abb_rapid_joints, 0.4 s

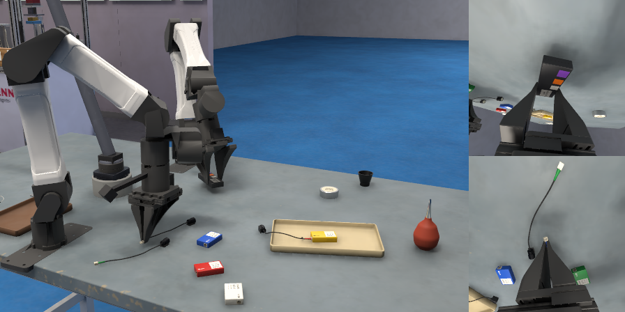R joints 33 -5 134 53 93 -55, 245 -232 20, 0 -5 -100, -100 3 0, 3. L joints 49 -15 140 28 95 9, 234 111 31, 36 -28 -89, 63 78 1, 33. Camera 794 -1046 479, -38 88 -29, 92 40 0
T_ROB_R: MoveAbsJ [33.0,-5.4,134.1,52.8,92.7,-55.1], vmax, fine, tool0;
T_ROB_R: g_MoveTo 2.6;
T_ROB_L: MoveAbsJ [49.2,-15.2,140.0,28.5,94.9,8.9], vmax, fine, tool0;
T_ROB_L: g_MoveTo 33.2;

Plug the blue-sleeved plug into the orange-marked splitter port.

T_ROB_R: MoveAbsJ [36.3,-12.5,130.3,55.4,94.7,-56.0], vmax, fine, tool0;
T_ROB_R: g_MoveTo 0.0;
T_ROB_L: MoveAbsJ [41.2,-16.0,132.3,37.0,88.0,18.1], vmax, fine, tool0;
T_ROB_L: g_MoveTo 23.2;
